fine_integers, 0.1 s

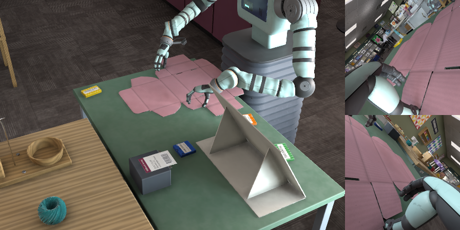R 441 -218 820, 21 15 -97, 79 55 26, 50, tips 13 8 104, 18 71 105, 3 71 105. L 440 128 820, 21 -14 -97, -79 56 -25, 50, tips 11 -8 104, 18 -70 106, 3 -70 105. Base. Camera 1259 1459 1901, -37 -71 -59, -88 47 0
44066,-21750,82015,13944,26584,3526,5006,1309,835,10426,1771,7103,10514,349,7099,10508,44032,12753,82047,-13810,26648,-3433,5030,1089,-754,10447,1773,-7046,10559,343,-7043,10534,0,0,0

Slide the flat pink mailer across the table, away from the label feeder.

43784,-21946,81558,13929,26568,3529,5819,1301,-20,10414,1769,7163,10542,346,7045,10481,43685,12444,81578,-13855,26620,-3532,5590,1651,-176,10431,1773,-7116,10506,343,-7072,10528,-5,-8,-1
